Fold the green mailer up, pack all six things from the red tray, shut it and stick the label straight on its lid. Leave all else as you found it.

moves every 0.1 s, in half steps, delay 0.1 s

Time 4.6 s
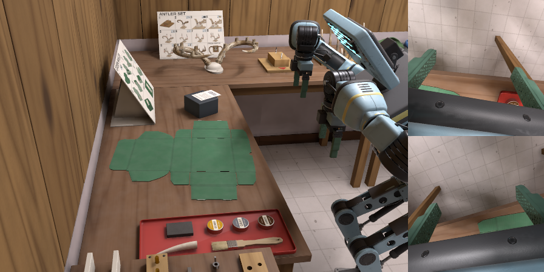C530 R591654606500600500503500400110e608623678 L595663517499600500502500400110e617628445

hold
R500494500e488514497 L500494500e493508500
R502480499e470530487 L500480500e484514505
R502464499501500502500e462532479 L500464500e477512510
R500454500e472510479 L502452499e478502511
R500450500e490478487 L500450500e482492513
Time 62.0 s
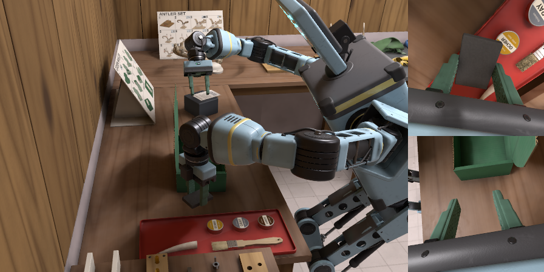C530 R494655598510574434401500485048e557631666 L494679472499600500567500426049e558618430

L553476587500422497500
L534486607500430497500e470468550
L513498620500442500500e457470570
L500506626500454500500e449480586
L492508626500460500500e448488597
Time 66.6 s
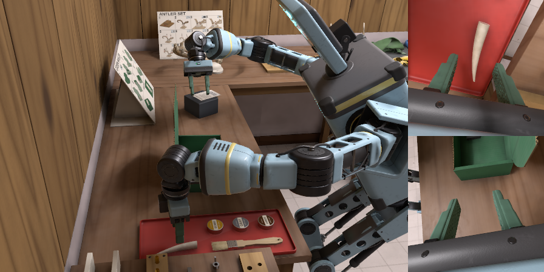C530 R494655598510574434401500485048e557631666 L481686442500600500521500402052e556627429

L500550500500492500500
L502568499500488500500
L500558497501490502500
L500538500501492502500
L500516500500496500500
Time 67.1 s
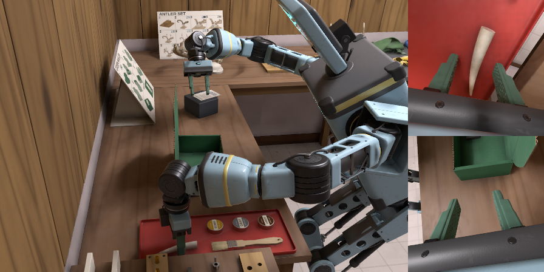C530 R494655598510574434401500485048e557631666 L480698442500600500527500404052e556633428

L500504500500500500460
L500500500500500500460
L500500500500500500460
L500498500500500500465
hold
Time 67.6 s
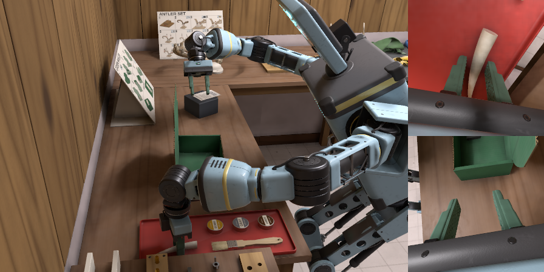C530 R494655598510574434401500485048e557631666 L481700442500600500529500404021e556634428

L500500500
L504478505500498500500
L509432516500490500500
L521410537500474500500
L542426569500454500500e517454490
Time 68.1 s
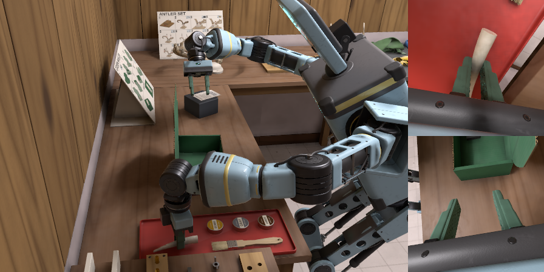C530 R493655598510574434401500485048e557631666 L481693443500600500532500405014e557631428

L554448592499440498500
L560460600502434499500
L560466603502432499500
L557470605502434499500e495472514
L546474611502442499500e482470529
